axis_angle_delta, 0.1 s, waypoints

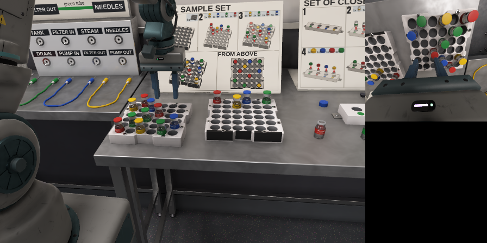R 526 -111 95, 0 0 -100, -1 100 0, 41. Base. Camera -155 -304 426, 84 19 -51, 18 -98 -6

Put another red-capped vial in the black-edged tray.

position: -0.7 2.2 -0.5; rotation: 0.60 0.67 -0.43 0.4
base: 0.1 0.0 0.0
